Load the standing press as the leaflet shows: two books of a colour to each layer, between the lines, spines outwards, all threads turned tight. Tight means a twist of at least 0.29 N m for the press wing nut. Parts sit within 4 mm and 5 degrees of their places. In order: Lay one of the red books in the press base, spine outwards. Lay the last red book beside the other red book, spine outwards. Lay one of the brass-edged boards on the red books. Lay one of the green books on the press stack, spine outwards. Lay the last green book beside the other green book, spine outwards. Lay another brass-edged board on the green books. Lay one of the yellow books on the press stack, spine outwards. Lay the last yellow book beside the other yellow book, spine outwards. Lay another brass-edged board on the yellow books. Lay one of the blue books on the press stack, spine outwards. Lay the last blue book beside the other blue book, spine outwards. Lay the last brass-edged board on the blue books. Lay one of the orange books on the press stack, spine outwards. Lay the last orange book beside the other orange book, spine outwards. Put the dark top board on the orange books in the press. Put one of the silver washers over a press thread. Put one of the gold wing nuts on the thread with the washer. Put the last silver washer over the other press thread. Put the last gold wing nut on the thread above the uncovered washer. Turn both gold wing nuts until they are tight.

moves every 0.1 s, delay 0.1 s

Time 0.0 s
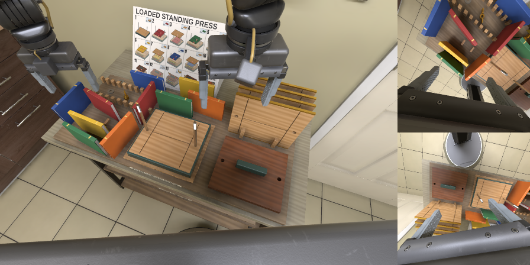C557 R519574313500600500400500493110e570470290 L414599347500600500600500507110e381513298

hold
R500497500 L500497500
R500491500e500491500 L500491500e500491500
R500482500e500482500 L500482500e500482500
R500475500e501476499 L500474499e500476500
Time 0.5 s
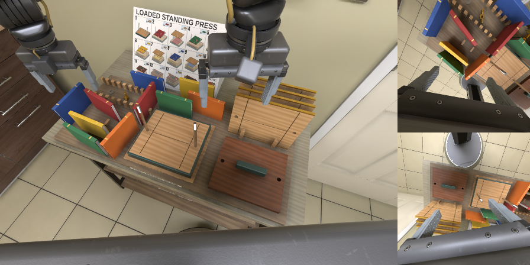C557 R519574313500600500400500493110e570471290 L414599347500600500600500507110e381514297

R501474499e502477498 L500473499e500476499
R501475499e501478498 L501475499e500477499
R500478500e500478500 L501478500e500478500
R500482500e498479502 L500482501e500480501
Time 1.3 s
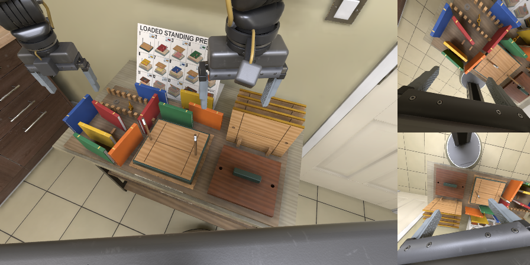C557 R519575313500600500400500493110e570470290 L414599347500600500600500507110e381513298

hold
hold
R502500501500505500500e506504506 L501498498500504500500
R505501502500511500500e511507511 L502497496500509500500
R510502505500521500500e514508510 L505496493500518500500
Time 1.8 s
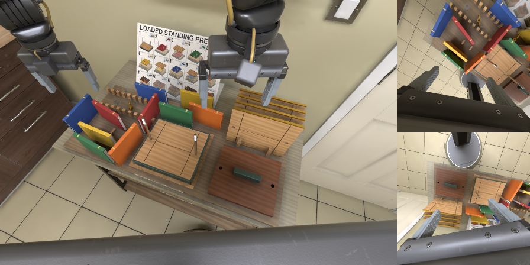C557 R519574314500600500400500498110e572471292 L414599346500600500600500503110e381512298

R515503506500531500500e518510512 L509494491500527500500
R519504508500541500500e523513513 L512491487500536500500
R522505509500547500500e523511510 L514489484500542500500
R524506510501550500500e521508505 L514490482500545500500
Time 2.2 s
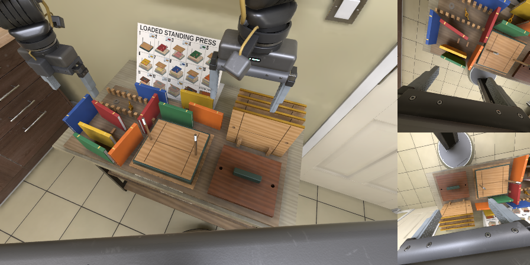C557 R525576316500600500410500545110e581476297 L418596342500600500592500462110e381508295

R523505509501551500500e519506503 L514490482500546500500
R522505509500551500500e519506502 L513490483500546500500
R522505510500551500500e522512506 L513490484500545500500
R524505511500551500500e525516508 L512491485499540500500
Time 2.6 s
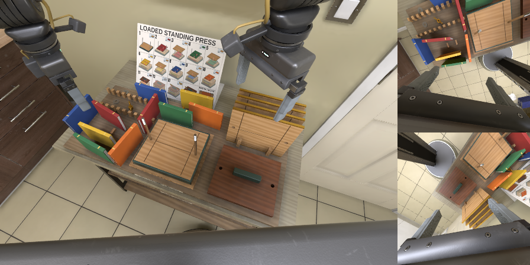C557 R534578320499600500454500589110e587478298 L423593336500600501557500418110e382504293

R524506511500552500500 L510492488499533500500
R524506510500551500500 L507494492500523500500
R523506510501551500500 L504497495500514500500
R522504510501551500500 L502499497500506500500
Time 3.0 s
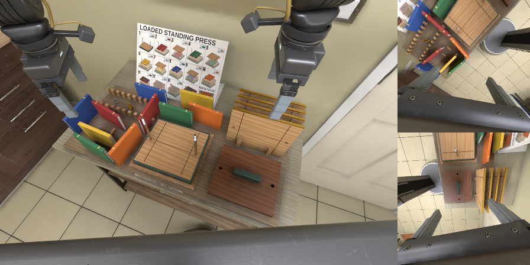C557 R544581325499600500534500594110e598485301 L427589331500600500510500400110e382501291

R522505510500551500500e521515504
R523505510500552500500e520516504
R524506510500551500500e518513501
R524506510500551500500e515510499
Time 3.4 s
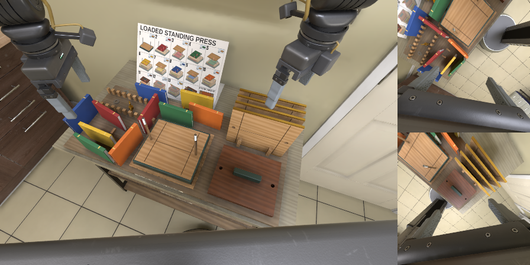C557 R554583329500600501588500547110e607491302 L428589330500600500507500400110e383501291

R523505510500551500500e518515501
R522504509500551500500e519519503
R523505510500551500500e518517501
R524506510500551500500e515512498
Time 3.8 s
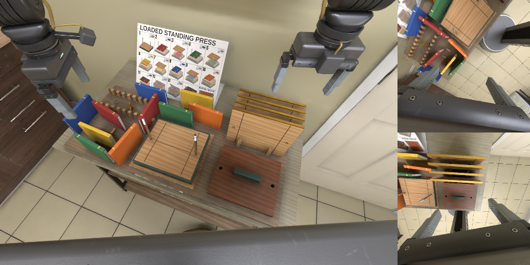C557 R563585334500600500597500476110e615497302 L427589330500600500507500400110e383501292

R524506510500551500500
R522505509500551500500
R522505509500550499500
R520505509500545499500e508506497
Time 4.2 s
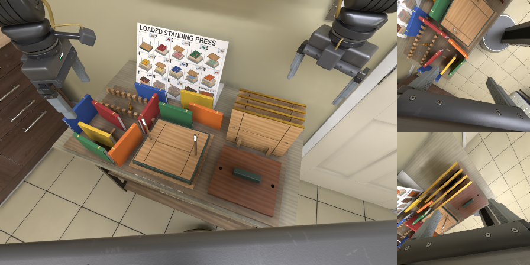C557 R573587338499600500556500417110e621502301 L427589330500600500507500400110e383500291

R517504508500538500500e505501496
R511502505500526500500e504500496
R507501503500517500500e503501498
R504501501500508500500
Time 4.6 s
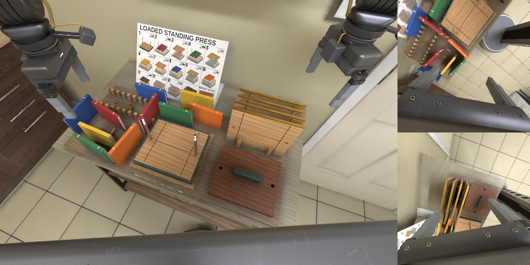C557 R579589341500600500511500401110e622502300 L427589330500600500507500400110e383500291

hold
hold
hold
B500500502
B499500508
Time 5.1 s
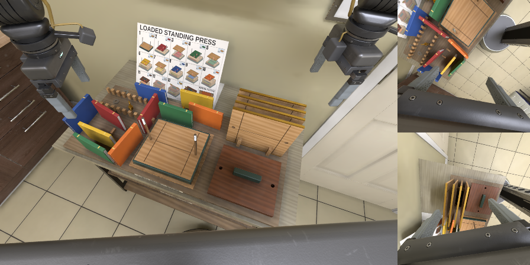C557 R580589341500600500507500400110e623503300 L427589330500600500507500400110e383500291

B498500517
B497500527
R497499499 L497500499 B497500535
R497499500 B496500544
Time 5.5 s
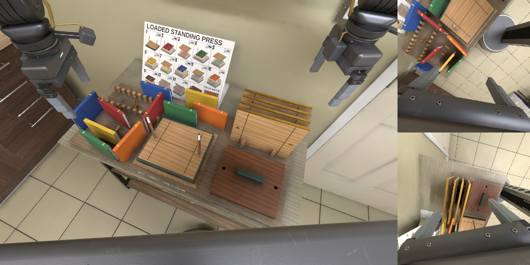C557 R580589341500600500507500400110e621503301 L427589330500600500507500400110e381500289

B495500551
B494500558
L500499499 B493500565
B492500571
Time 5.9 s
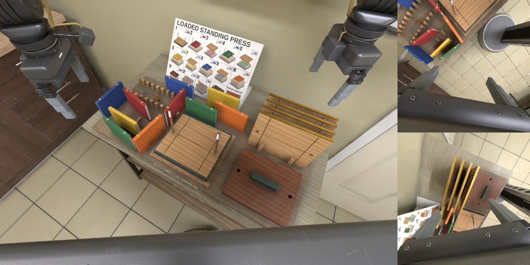C557 R579589341500600500507500400110e620502302 L427589330500600500507500400110e381500287

R499499499 L499499498 B492500575
B492499579
B491499582
R499500500 B491499584
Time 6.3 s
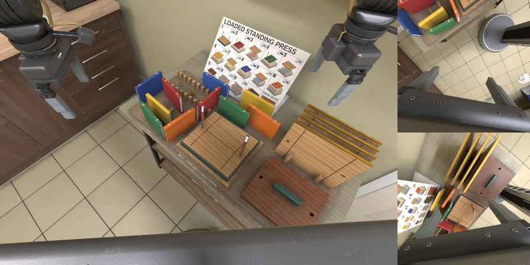C557 R579589341500600500507500400110e622502300 L427589330500600500507500400110e382500291

L500500499 B491499586
B491499586
B491499584
B491499583
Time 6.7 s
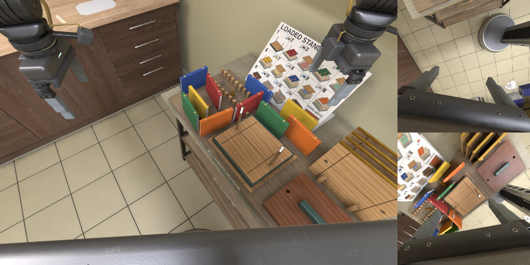C557 R579589341500600500507500400110e620502303 L427589330500600500507500400110e380500286

R501500500 B492499580
B492499575
B493499571
B493499566
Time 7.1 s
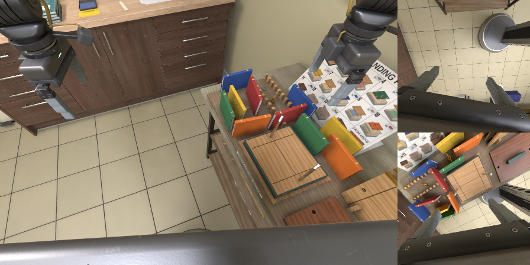C557 R579589341500600500507500400110e620502303 L427589330500600500507500400110e381500287

B494500560
R501500499 L501500500 B494500553
B496500544
L502499500 B496500536
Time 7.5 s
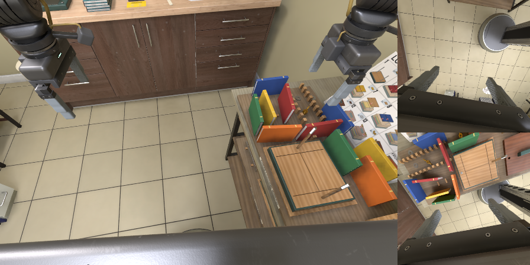C557 R579589341500600500507500400110e622503302 L427589330500600500507500400110e382500289

R502500500 L502499501 B497500528
B498500519
L501500500 B499500510
R501500500 B503500503
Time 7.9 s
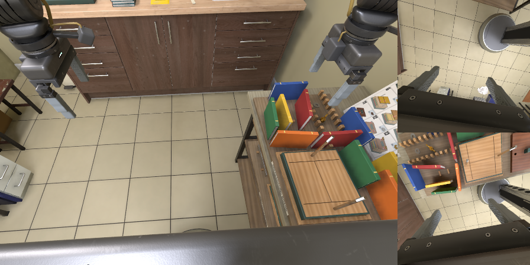C557 R579589341500600500507500400110e623503300 L427589330500600500507500400110e383500291

B511500500
L501500502 B521500500
B531500500
B541500500
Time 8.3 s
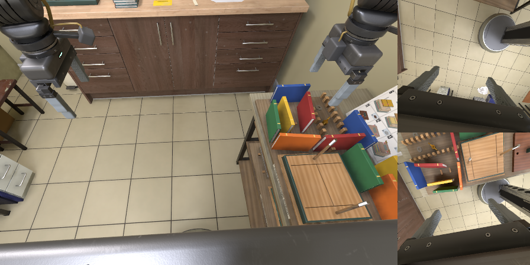C557 R579588341500600500507500400110e622503301 L427588331500600501507501400110e382501293

B550500500
B557500500
B562500500
B567500500
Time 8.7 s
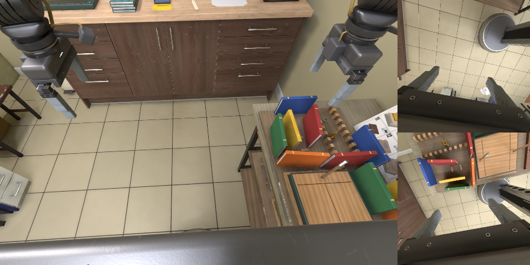C557 R580589341500600500507500400110e623503300 L427589330500600500507500400110e383500291

B569500500
B570500499
B568500499
B564500500
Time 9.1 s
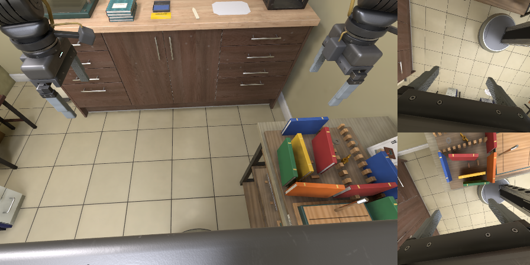C557 R579589341500600500507500400110e623503300 L427589330500600500507500400110e383500291

B561500500
B555500500
B547500500
B537500500
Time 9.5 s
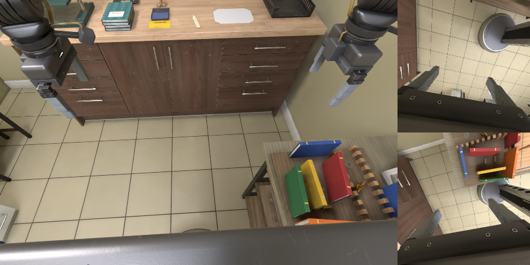C557 R579589341500600500507500400110e622502301 L427589330500600500507500400110e383500293

B528500500
B518500500
B507500499
B501500495
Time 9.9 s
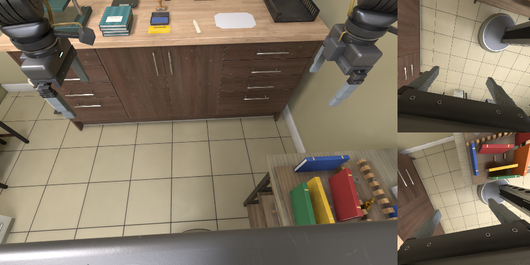C558 R580589341500600499507499400110e623502299 L427589330500600500507500400110e383500290

B499500489
B499500482
B499500475
R502501501 B500500468
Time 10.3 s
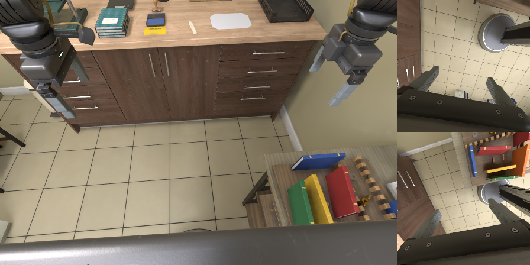C557 R580589341500600500507500400110e624503299 L427589330500600500507500400110e384500293

L502500501500501500500 B500500460
B499500454
B499500448
R501500498 B499500443
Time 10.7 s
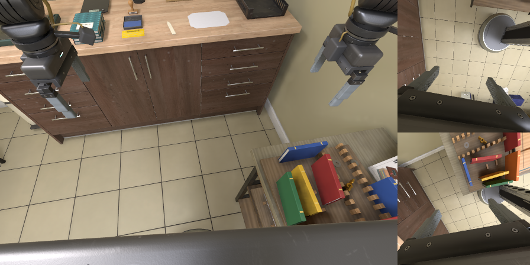C557 R580589341500600500507500400110e624503297 L428589330500600500506500400110e385500293

R501500499 B499500437
B499500433
L501500501 B499500428
B499500423
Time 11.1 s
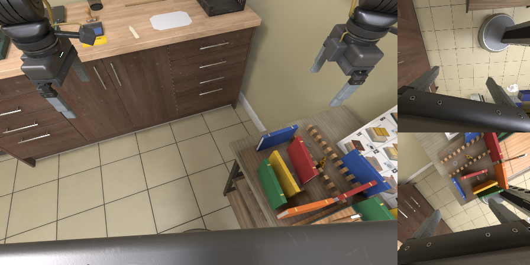C557 R580589341500600500507500400110e625503296 L428589330500600500506500400110e385500295

B499500420
B499500417
B499500415
B499500413
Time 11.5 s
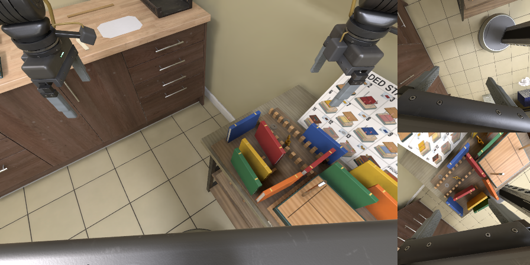C557 R580589341500600500507500400110e623503299 L428589331500600500506500400110e383500291

B499500412
R501500499 B499500411
B499500412
B499500412
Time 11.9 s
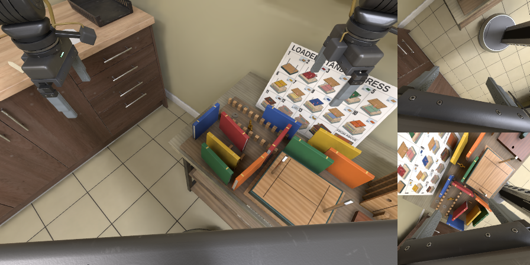C557 R580589340500600500507500400110e626503295 L428589331500600500506500400110e386500295

R500499499 B498500415
B498500415
R499499499 B499500419
B499500422
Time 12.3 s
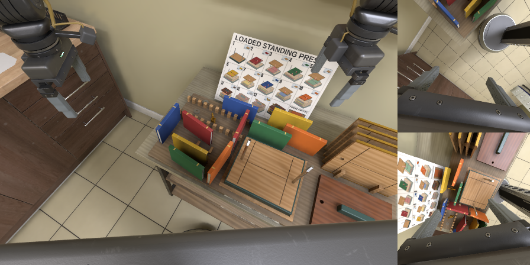C557 R580589340500600500507500400110e623503299 L428589331500600500506500400110e383500291

B499500426
B499500430
B499500434
B499500439
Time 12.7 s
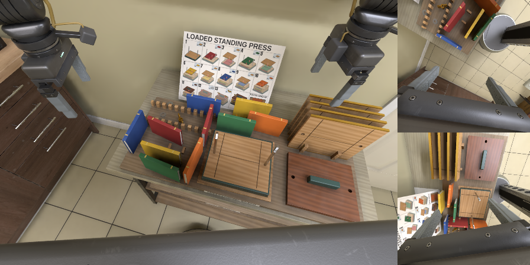C557 R580589340500600500507500400110e625503296 L428589331500600500506500400110e385500294

B499500445
R499500500 L499500499 B500500451
B500500457
B500500464
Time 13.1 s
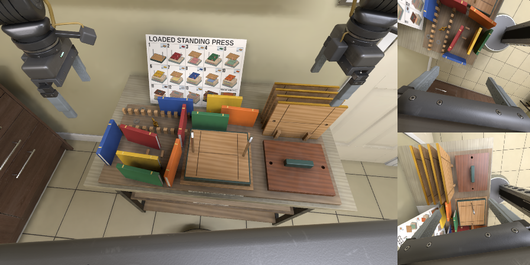C557 R580589340500600500507500400110e623503299 L428589331500600500506500400110e383500292

B499500471
R499499500 L499500499 B499500478
B500500485
R498499500 L498500499 B500500492
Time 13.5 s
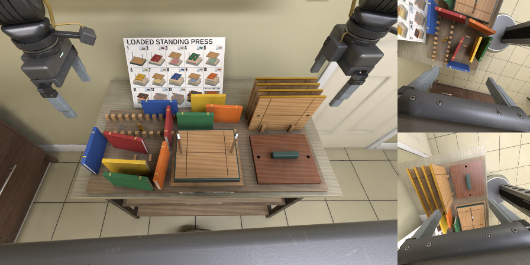C557 R580589341500600500507500400110e623503299 L428589330500600500506500400110e383500292

L498500500
hold
hold
hold
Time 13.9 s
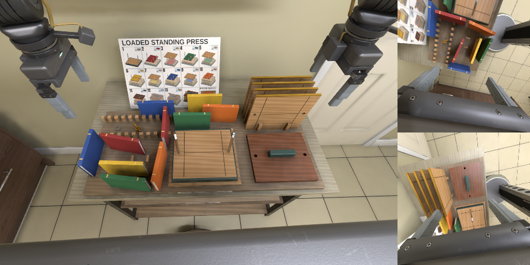C557 R580589341500600500507500400110e623503300 L427589330500600500506500400110e383500291

hold
hold
hold
L500501501500500500460
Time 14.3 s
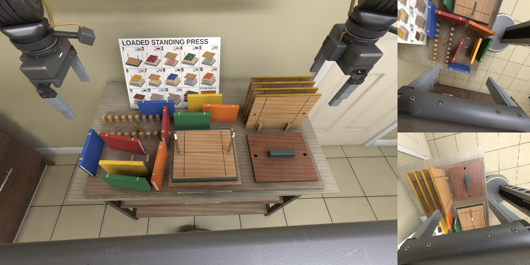C557 R580589341500600500507500400110e623503300 L427589330500600500506500400110e382500291

L503503504500497500460
L507507508500494500460
L513513516500489500460
L519521525501484501460
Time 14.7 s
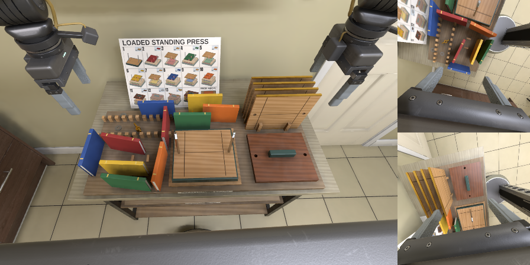C557 R580589341500600500507500400110e623503300 L429591333500600500512500401079e386502295

L526528532501477501466
L530533535501473500500
L531536535501471500500
L530537531501471500500
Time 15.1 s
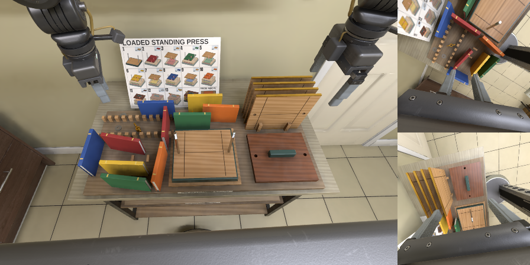C557 R580589341500600500507500400110e623503300 L439603345499600500544501410038e398512309

L530537527501470500500e535529526
L529537523501470500500
L527537519502471500500
L526537514502470499500
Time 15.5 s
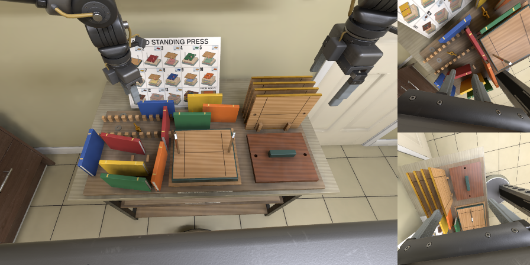C557 R580589341500600500507500400110e623502300 L452618357498600500577501436038e412525319

L524536507501470499500
L522535500500471499500
L520534492500472499500
L518532487500473499500e508527505
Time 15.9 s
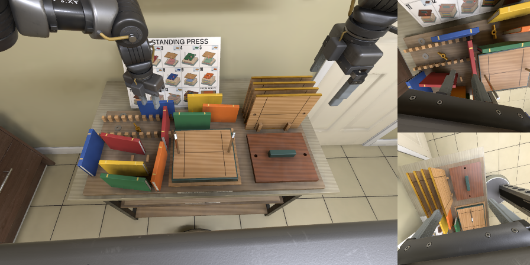C557 R580589341500600500507500400110e623502300 L461633359499600500596501473038e419539323

L515527485500478499500e504521503
L511522486500483499500
L506515490500490500500
L502508495500495500500
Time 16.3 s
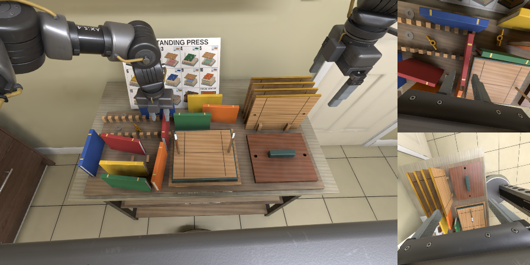C557 R580589341500600500507500400110e623503300 L467643354500600500600500500038e421546324

L501504498500498500500
hold
hold
hold
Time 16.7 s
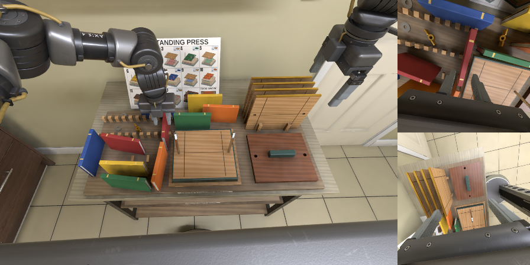C557 R580589341500600500507500400110e623503300 L467645352500600500600500505038e421548325

R496501500501498501500 L499504500
R491502501503496502500 L499510500
R482505502505492504500 L499518500
R474507504508488505500 L500523500
R466509505511483507500 L501521500
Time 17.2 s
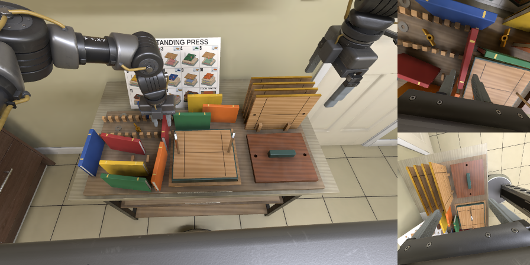C557 R575591341496600505515505401110e623505301 L467651353500600499600500505038e422553325

R459510506513480509500 L501514500501500500469
R455511506514479510500e501513507 L500507500
R453511506514478511500e500514509
R453511505514478511500 L499501500
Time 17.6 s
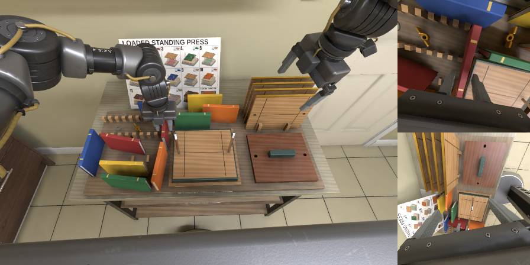C557 R558595344480596519539526412110e623509304 L467655353500600500600500505031e423555325

R452511505515478511500
R452511505515477511500
R452510505515477511500 L500501500
R453510504515478510500e495526515
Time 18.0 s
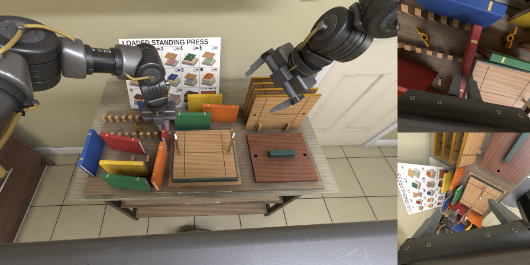C557 R541599345462588527557546432110e622516309 L467656353500600500600500505014e423556325

R455510504514479510500e494527515
R461508503512482509500e494526513 L500498500
R468506503510485508500 L500493500
R478505501507489506500 L500483500500501499500e496486501
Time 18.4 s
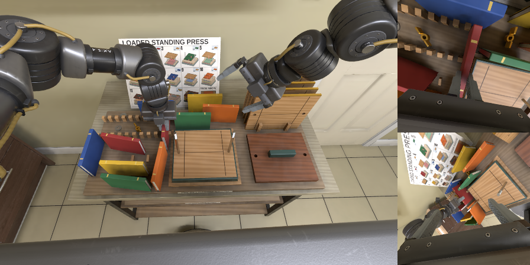C557 R521603347441575529566566463110e619529316 L467655353500600500600500505014e423555324

R487503500505493504500 L500473500e494479500
R494501499 L500462502501502496500e484472498
L500454504502504493500
L499447506502507489500
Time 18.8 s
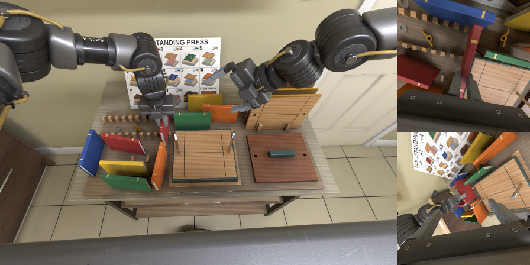C557 R516604347435571528565571473110e618532317 L467644353504600501600496502014e416545323

R499499500 L501444507502509486500
L508445506501510483500
L517448502499511480500e473481488
L528455494497511478500
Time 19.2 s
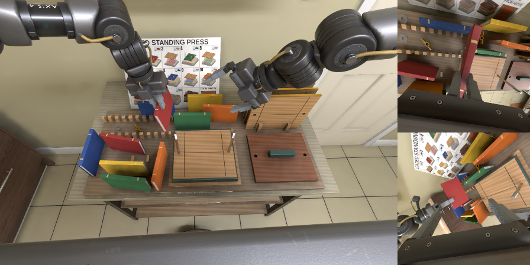C557 R516604347435571528565571473110e619532317 L470621356524597502596476489014e404535319

L536464487495512478500
L543477481493513478500
L544487479492513479500
L541497480492512481500
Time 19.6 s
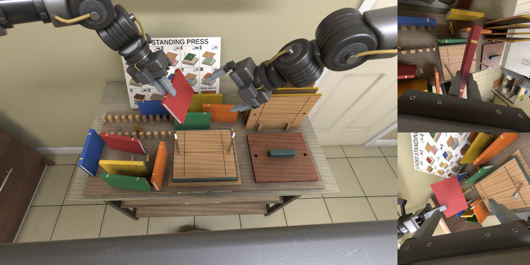C557 R516604347435571528565571473110e619532317 L482608352549587491584451478014e401536318

L534502483493510485500
L523504488495507490500
L514503493497504494500
L507501496498502497500
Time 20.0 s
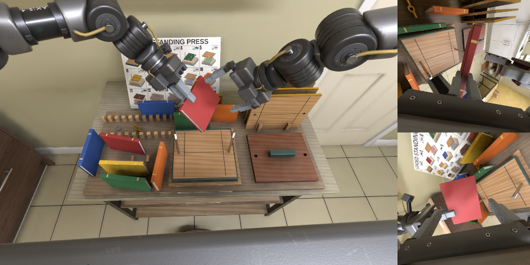C557 R516604347435571528565571473110e619532317 L496608344564572474567431472014e404546320

L502500498
hold
hold
hold
R496506501 L500500500500500499500
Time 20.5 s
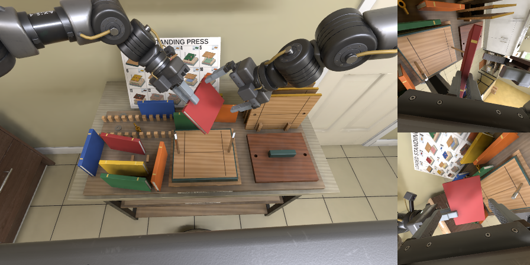C557 R516604347435571528565571473110e619532317 L498609344565571472566430473014e405547320

R490513503
R483521506499500500500
R479524509
R481522508
